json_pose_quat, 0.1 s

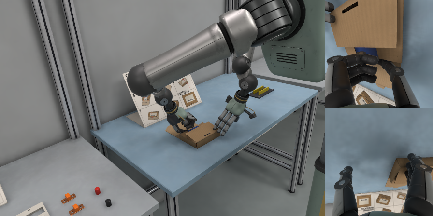R 366 -27 37, 33 11 -94, -10 99 8, 126, tips 0 -75 145, 23 74 147, 0 73 147, -23 74 146. L 488 132 27, -5 -46 -89, 26 85 -45, 0, tips 0 0 145, 23 -11 108, 0 -12 109, -23 -11 109. Base. Camera -286 848 649, 72 -55 -42, -64 -77 -9
{"right": {"position": [0.366, -0.027, 0.037], "rotation": [0.172, -0.045, 0.983, 0.046], "gripper": 0.126, "thumb": [0.000, -0.075, 0.145], "index": [0.023, 0.074, 0.147], "middle": [0.000, 0.073, 0.147], "ring": [-0.023, 0.074, 0.146]}, "left": {"position": [0.488, 0.132, 0.027], "rotation": [0.005, 0.135, 0.962, -0.236], "gripper": 0.000, "thumb": [0.000, 0.000, 0.145], "index": [0.023, -0.011, 0.108], "middle": [0.000, -0.012, 0.109], "ring": [-0.023, -0.011, 0.109]}, "base": [0.000, 0.000, 0.000]}

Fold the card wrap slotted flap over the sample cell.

{"right": {"position": [0.366, -0.033, 0.036], "rotation": [0.171, -0.051, 0.983, 0.043], "middle": [0.000, 0.072, 0.147], "ring": [-0.023, 0.069, 0.148]}, "left": {"position": [0.478, 0.139, 0.027], "rotation": [0.010, 0.096, 0.967, -0.236], "gripper": 0.001, "thumb": [0.000, 0.001, 0.145], "middle": [0.000, -0.012, 0.108], "ring": [-0.023, -0.011, 0.108]}}
